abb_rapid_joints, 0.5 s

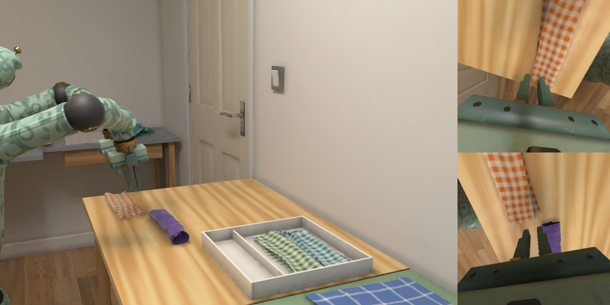R joints 133 32 -114 107 -104 82 -44, 550 -125 103, 17 5 -98, 99 1 17, 15. L joints 126 27 -106 102 -108 87 -42, 555 85 103, 17 -7 -98, -99 -1 -17, 16. Torso joints 168. Base. Camera 231 -1573 521, 40 89 -21, 91 -41 -1
T_ROB_R: MoveAbsJ [132.7,32.1,-113.9,106.7,-103.5,81.8,-43.9], vmax, fine, tool0;
T_ROB_R: g_MoveTo 15.5;
T_ROB_L: MoveAbsJ [126.4,27.2,-106.0,102.3,-108.2,87.1,-42.1], vmax, fine, tool0;
T_ROB_L: g_MoveTo 16.2;
Set_torso [168.0];
Set_base [0.0,0.0,0.0];

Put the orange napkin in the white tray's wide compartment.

T_ROB_R: MoveAbsJ [129.5,30.4,-113.2,109.1,-101.3,82.4,-41.1], vmax, fine, tool0;
T_ROB_R: g_MoveTo 30.5;
T_ROB_L: MoveAbsJ [123.5,31.0,-106.8,108.0,-106.6,87.2,-40.3], vmax, fine, tool0;
T_ROB_L: g_MoveTo 29.8;
